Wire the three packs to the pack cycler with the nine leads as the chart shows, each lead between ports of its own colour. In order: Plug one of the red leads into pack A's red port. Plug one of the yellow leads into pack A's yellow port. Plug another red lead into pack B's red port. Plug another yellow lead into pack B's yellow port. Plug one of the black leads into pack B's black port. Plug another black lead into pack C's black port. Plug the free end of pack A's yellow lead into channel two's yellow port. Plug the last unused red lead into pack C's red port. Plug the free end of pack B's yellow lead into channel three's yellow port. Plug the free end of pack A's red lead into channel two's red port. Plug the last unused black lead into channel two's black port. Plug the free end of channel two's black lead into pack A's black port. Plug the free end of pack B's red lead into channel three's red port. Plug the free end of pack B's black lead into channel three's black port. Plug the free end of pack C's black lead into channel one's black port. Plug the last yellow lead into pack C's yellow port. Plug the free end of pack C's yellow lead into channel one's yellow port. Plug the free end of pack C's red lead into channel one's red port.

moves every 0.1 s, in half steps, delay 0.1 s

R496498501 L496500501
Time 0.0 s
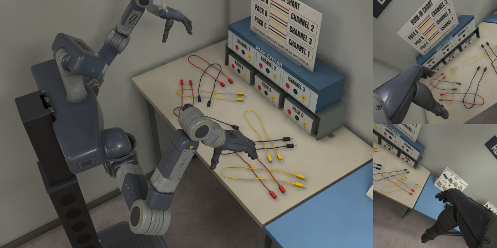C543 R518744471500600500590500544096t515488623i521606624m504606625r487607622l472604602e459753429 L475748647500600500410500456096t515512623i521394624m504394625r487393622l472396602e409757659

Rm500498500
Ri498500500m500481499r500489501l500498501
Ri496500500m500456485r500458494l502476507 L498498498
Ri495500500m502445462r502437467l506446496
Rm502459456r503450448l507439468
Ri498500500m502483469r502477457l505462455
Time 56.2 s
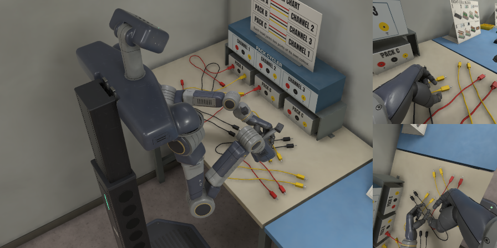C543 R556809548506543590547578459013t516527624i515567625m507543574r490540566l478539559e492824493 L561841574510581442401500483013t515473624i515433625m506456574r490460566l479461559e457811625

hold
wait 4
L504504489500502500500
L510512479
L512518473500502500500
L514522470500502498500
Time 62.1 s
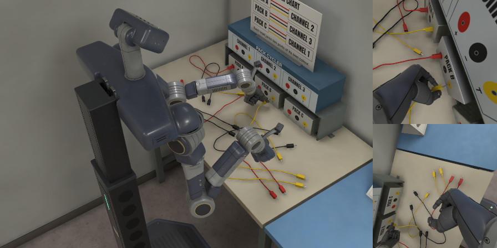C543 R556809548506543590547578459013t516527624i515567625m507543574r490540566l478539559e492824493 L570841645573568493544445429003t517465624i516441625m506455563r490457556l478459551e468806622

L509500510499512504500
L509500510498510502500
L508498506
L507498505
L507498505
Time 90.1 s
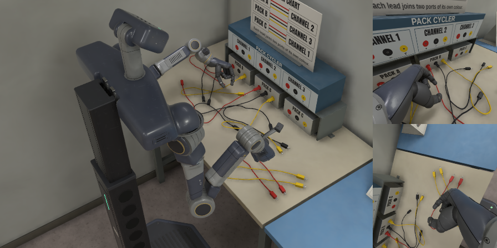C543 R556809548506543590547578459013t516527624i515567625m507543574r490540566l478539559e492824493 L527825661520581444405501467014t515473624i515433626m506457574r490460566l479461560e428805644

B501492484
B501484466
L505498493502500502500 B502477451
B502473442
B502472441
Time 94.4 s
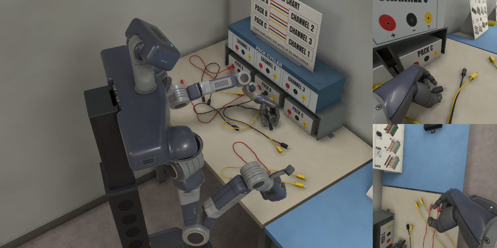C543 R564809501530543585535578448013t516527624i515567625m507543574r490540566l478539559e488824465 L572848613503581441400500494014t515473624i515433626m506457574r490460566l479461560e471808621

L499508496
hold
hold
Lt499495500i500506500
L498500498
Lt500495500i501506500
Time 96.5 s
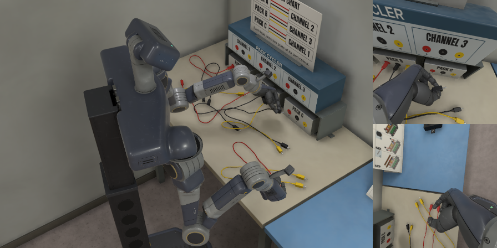C543 R564809501530543585535578448013t516527624i515567625m507543574r490540566l478539559e488824465 L578823610543575450452472416002t515466624i516443626m507456566r490459558l479460553e470811618

L513510485479420507500m500499498r500499499l500499499e549498472
L513522485477420505500e552496468
L513546487478420501500e544500461
L513568487479424499500t503482494r500499499l500499499e538502459
L517566492481438498500t503485495i503516494e536498467
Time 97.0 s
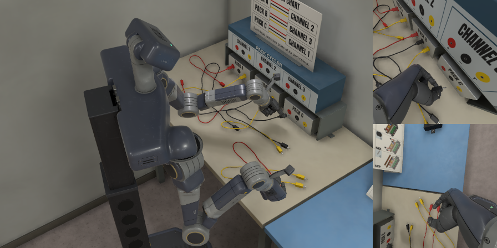C543 R564809501530543585535578448013t516527624i515567625m507543574r490540566l478539559e488824465 L583831607568570479522453415002t515466624i516443626m507455563r490458557l478459552e482811609

L521552501487454499500t502487496i502514495m500500499
L525530511494474499500t502485495i503515494
L526510517498492498500t502483494i503517493
L519502512t502485495i503516494
L510498506t502490497i501510496r500499500
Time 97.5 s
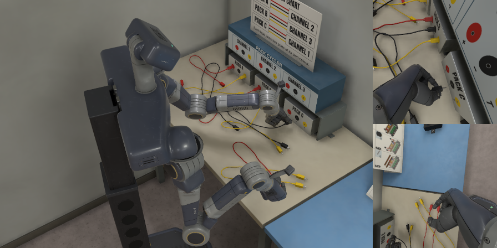C543 R564809501530543585535578448013t516527624i515567625m507543574r490540566l478539559e488824465 L590841610573568494544446428002t515466624i516443625m507455562r490458556l478458551e490809604

Lt502492498i501508497
L498498500
hold
hold
hold
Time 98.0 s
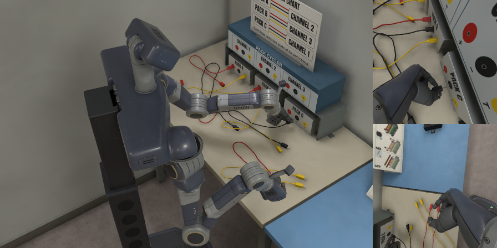C543 R564809501530543585535578448013t516527624i515567625m507543574r490540566l478539559e488824465 L591841610573568493544446428003t516467624i516442625m507455562r490457556l478458551e491808604

hold
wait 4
L506500507497498505500
L513500513494498510500
L513500511
L508500506498500502500
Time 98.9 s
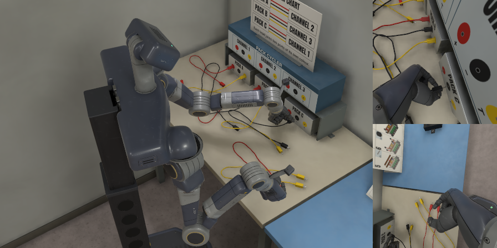C543 R564809501530543585535578448013t516527624i515567625m507543574r490540566l478539559e488824465 L593841612570571492547446430003t516467624i516442625m507455562r490457556l478458551e494806605

L507498505
L508496506
Lt502491497i502509497m500500501
L502500502t502489497i502511497
Lt502491497i502509497
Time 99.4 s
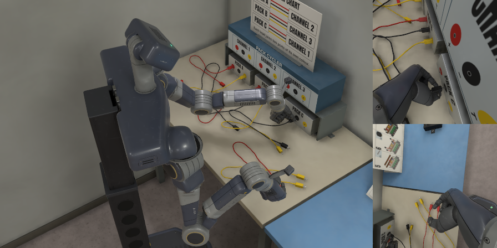C543 R564809501530543585535578448013t516527624i515567625m507543574r490540566l478539559e488824465 L595842613570571492547446430003t515466624i516442625m507455563r490457556l478458551e496804605

Lt502489497i501512496
Lt503488496i502514495
Lt502486495i502515494
Lt503484495i503517494
Lt503483494i503519493
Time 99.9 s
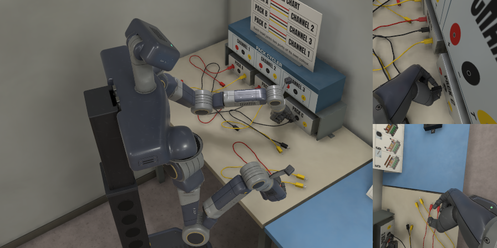C543 R564809501530543585535578448013t516527624i515567625m507543574r490540566l478539559e488824465 L595842613570571492547446430002t515466624i516442625m507455563r490457556l478458551e496804605

L500498500500498500500t503479493i504521491
L504496499498488500500t504477491i505524489
L510496498498478502500t504476491i505525489
L512496499499476504500
L513496503499478504500t505476490
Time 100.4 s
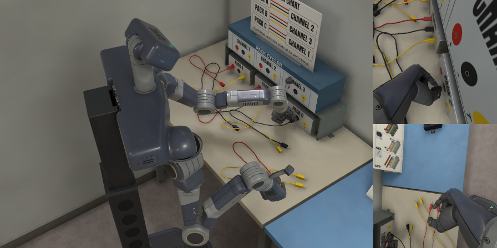C543 R563809501530543585535578448013t516527624i515567625m507543574r490540566l478539559e488824465 L596841613569573499555446436002t515465624i516443626m507455563r490457556l478458551e499802603

L511496504500480502500
L512494506500482502500
L512494509500488500500t507479492i505526488m500500499
L512494509
L512496508
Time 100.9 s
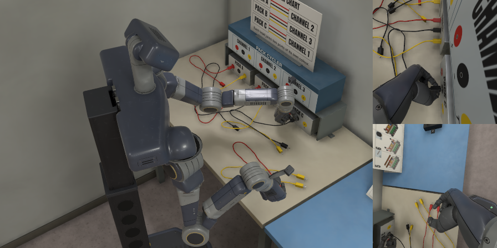C543 R563809501530543585535578448013t516527624i515567625m507543574r490540566l478539559e488824465 L597841614566575508566448446000t512463623i516441626m507455563r490457556l478458551e506797600

L513496505
L514500507
L514502507t510481492
L510500510
L506498509
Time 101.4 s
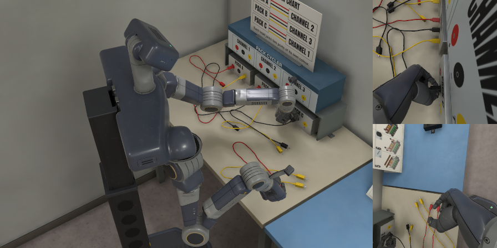C543 R563809501530543585535578448013t516527624i515567625m507543574r490540566l478539559e488824465 L598841614566575508566448446000t512462623i516440626m507455562r490457556l478458551e507796599

L508496508
L510494508
L512494508
L513496505t511481493
L516498507502500498500
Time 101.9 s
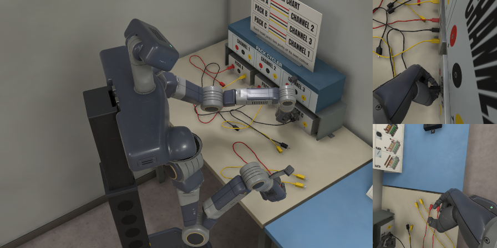C543 R563809501530543585535578448013t516527624i515567625m507543574r490540566l478539559e488824465 L598841614566575508566448446000t512462622i516440626m507455562r490457556l478458551e507795600

L514500507502502498500t506480492i505528487
L505500505501508496500
L496500501501516494500e476518520
L491500496501518494500
L486498493501514496500
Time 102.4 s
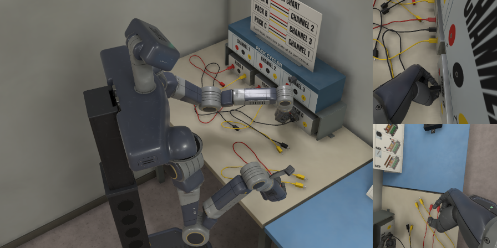C543 R564809501530543585535578448013t516527624i515567625m507543574r490540566l478539559e488824465 L598841614568574503561447441000t513463623i517441626m507455562r490457556l478458551e505797601

L488498492502508498500
hold
Li503526488
Lt502477490
L496496499500500500500
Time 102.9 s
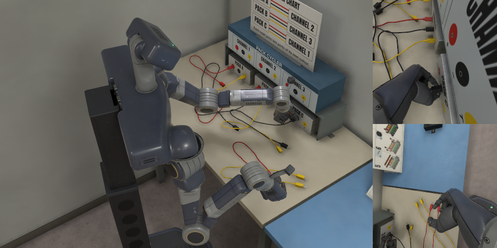C543 R564809501530543585535578448013t516527624i515567625m507543574r490540566l478539559e487824466 L598841614569572501557446438001t515464623i518441626m507455562r490457556l478458551e502800603

hold
hold
hold
L498498498
hold
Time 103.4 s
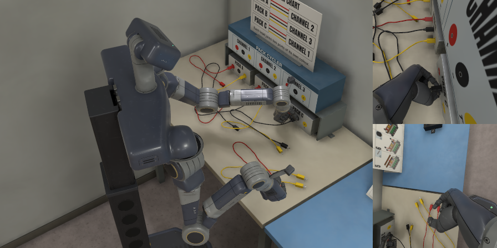C543 R564809501530543585535578448013t516527624i515567625m507543574r490540566l478539559e487824465 L598841614569572501557446438000t514464623i518441626m507455562r490457556l478458551e502800603

hold
hold
L498498498
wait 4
L496498499t501487496i500515495
L493496495t500499500i500501500
L490496494t500501500i500499500
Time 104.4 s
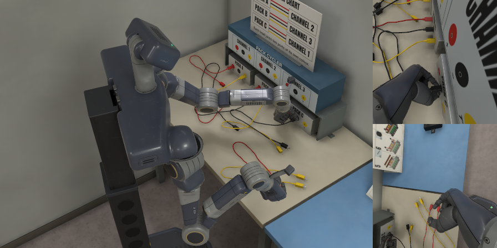C543 R564809501530543585535578448013t516527624i515567625m507543574r490540566l478539559e487824465 L598841614569572501557446438002t514464624i517440627m507455562r490457556l478458551e502800603

Lt500502500i501498500
L495498497t500503499i501497499
Lt500507500i500493499m500501502r500501502l500501501
Li498494499m500501506r500503503l500502504
Li497497499r500502507l501502506
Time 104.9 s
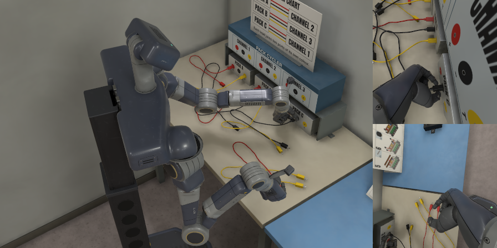C543 R564809501530543585535578448013t516527624i515567625m507543574r490540566l478539559e487824465 L597841613569572501557446438010t514470623i518434626m507456563r490457557l478458551e501800603

Lt501502501i498500500m500500506l500501504
Li499501500m500500506r500500503l500500502
L494494499m500500502r500500502l500500502
L488488501m499500502r500500502
L480482501500502500500m499500502
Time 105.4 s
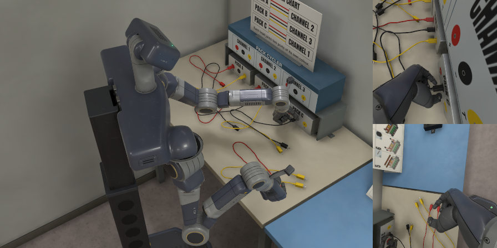C543 R564809501530543585535578448013t516527624i515567625m507543574r490540566l478539559e487824465 L596840613569572501557446438013t515473624i516433625m507456571r490459563l478460557e501800603

L469472501r500500502l501500501
L456470516505506503500m500500502
L441478540513518505500
L430488561520528506500l500501501
L421494577524534505500e413536534
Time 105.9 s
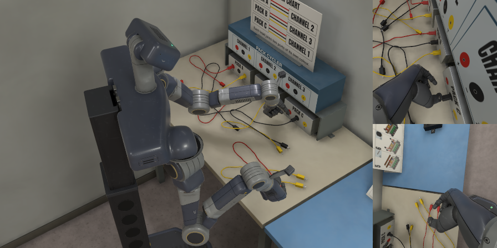C543 R564809501530543585535578448013t516527624i515567625m507543574r490540566l478539559e487824465 L585834619567574499551452429013t515473624i516433625m506457574r490459566l479460559e493805607

L417498585524536505500e404534528
L415500585524532505500e403532514
L416500583524530505500
L416498583522530505500
L417498585521530503500
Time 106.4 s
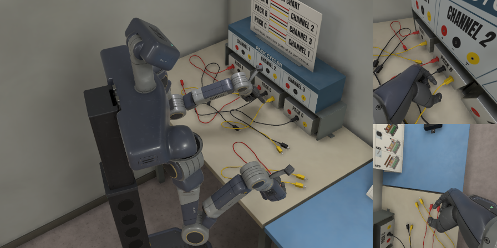C543 R564809501530543585535578448013t516527624i515567625m507543574r490540566l478539559e487824465 L560834645562578495524475406013t515473624i516433625m506457574r490459566l479461559e462816611

L417502585523530503500e423522468
L416504583525532502500e433516466
L416506583525532502500e443512466
L426514572521526501500
L448524551515518501500
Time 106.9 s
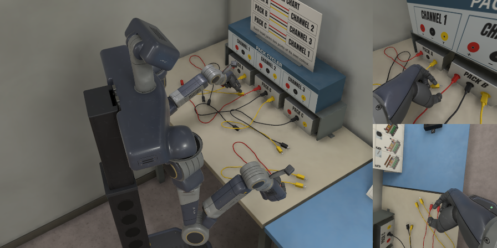C543 R564809501530543585535578448013t516527624i515567625m507543574r490540566l478539559e487824465 L539835666559580494499494400013t515473624i516433625m506457574r490459566l479461559e447820603

L469528528508512500500
L488520509
L496510501502500502500
hold
hold
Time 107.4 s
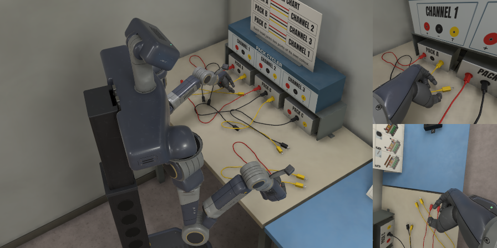C543 R564809501530543585535578448013t516527624i515567625m507543574r490540566l478539559e487824465 L534841672558581495491500400013t515473624i516433625m506457574r490459566l479461559e443821599

hold
L511506502500506500500
L523512503500512500500
L532518505500516500500
L534522507500518498500
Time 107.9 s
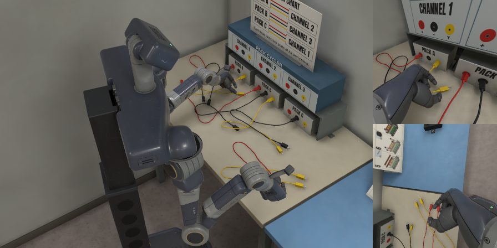C543 R564809501530543585535578448013t516527624i515567625m507543574r490540566l478539559e487824465 L538843672558581491485500401013t515473624i516433625m506457574r490459566l479461559e443821602

L527522502500512498500
L514522499
L507522496
L505516497
L503508497
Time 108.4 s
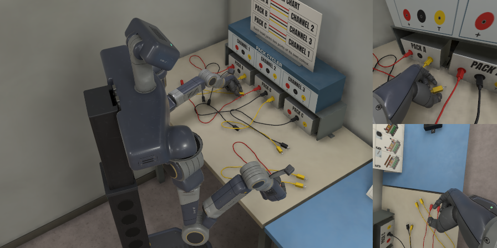C543 R564809501530543585535578448013t516527624i515567625m507543574r490540566l478539559e487824465 L544850672558581487478500402013t515473624i516433625m506457574r490459566l479461559e445819607

Lt500501500
hold
Lt499501500
hold
Li499500500
Lt499497500i499504500
Lt499496500i500505500
L498502498i500505500
Lt500496500i501506500
Lt499496500i500505500
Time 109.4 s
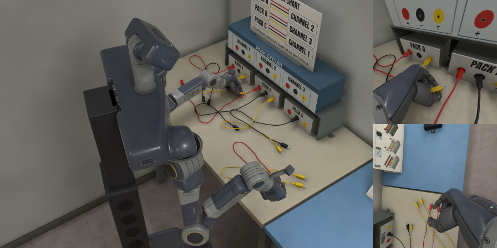C543 R564809501530543585535578448013t516527624i515567625m507543574r490540566l478539559e487824465 L544850672558581487478500402008t516470624i515437626m506457574r490459566l479461559e445819607

Lt499496500i500506500
L498500498t499496500i500506500
L498492498t500496499i501506498
L498480498t501486495i503514494m500500498r500500498l500499498e496496509
L499458496498496498500t502481493i503518492m500500497r500500497l501500497e497492515
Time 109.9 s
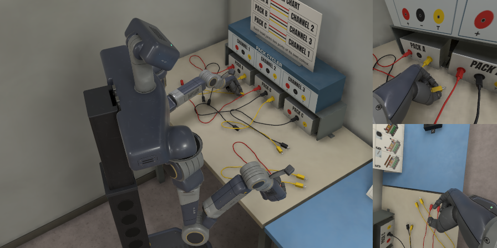C543 R564809501530543585535578448013t516527624i515567625m507543574r490540566l478539559e487824465 L544849672558581487478500402003t515468625i516442626m506457574r490459566l479461559e445819607

L504438491494492499500t501488496i501510496m500500497l501499497
L512416479487486499500i502510496m500500497r500500497l501499498
L518400469481476498500m500500497r500500497l500500498
L524400460477470497500t501488496i502512495m500500497l500500498
L530414450473464498500t502486495i502515494m500500497r500500497l500500498e548474547
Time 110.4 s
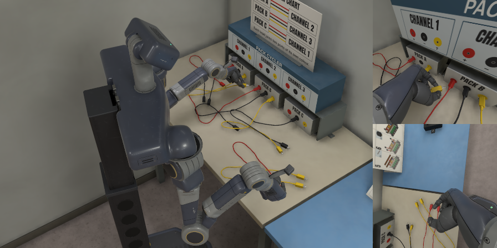C543 R564809501530543585535578448013t516527624i515567625m507543574r490540566l478539559e487824465 L546831668560579486490491401002t515466624i516442625m506456570r490459562l479460556e448816612

L538442434466456495500t502483494i502517493m500500497l500499498e560474540
L546462422462450494500t503481493i504519492m500500497r499499497l500499498
L549462419459448493500t503479492i504522491m500500497l500499498
L548456423461450492500t503476490i504524489m500500497r500499498
L543460447470462495500t504477491m500499498r500499498l500499499
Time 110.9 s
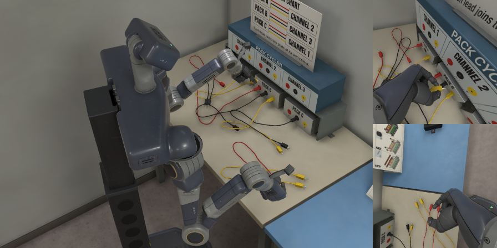C543 R564809501530543585535578448013t516527624i515567625m507543574r490540566l478539559e487824465 L558814651569571490529459414001t515465624i520443625m506456565r490459558l479459552e466810620

L537470475481476496500t506477491
L533484499t506480493i503521491m500499499r500499499
L527496510498498498500t505487496i502513495r500499499l500500499e519480512
L517500511t504490497i500510496
L506500507i498511496
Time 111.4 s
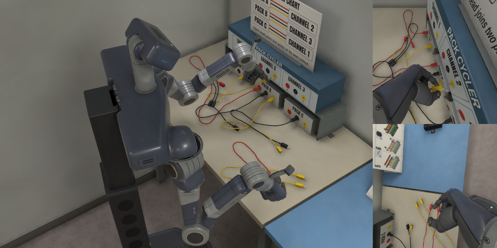C543 R564809501530543585535578448013t516527624i515567625m507543574r490540566l478539559e487824465 L568808645573568493544445429002t515465624i519443625m506455563r490457556l478458551e480803622

Lt504490497
hold
hold
hold
hold
